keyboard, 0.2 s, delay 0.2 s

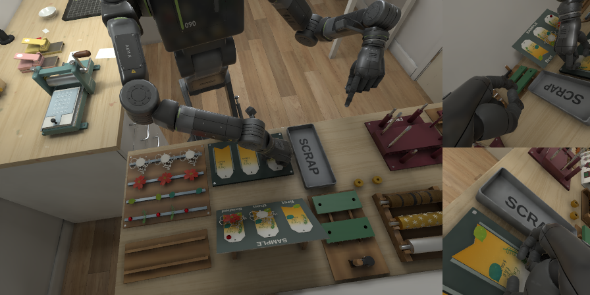R 119 739 375, -8 100 -1, 99 8 12, 14, tips 17 26 106, 17 68 108, 6 44 74, -10 40 66, -21 39 59. L 358 585 515, -9 96 -26, 29 28 92, 0, tips 33 -78 94, 29 -110 122, 6 -40 64, -10 -38 59, -22 -38 55. Base. Camera 747, -8 86 50, 100 9 0

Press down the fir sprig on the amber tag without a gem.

R> f3
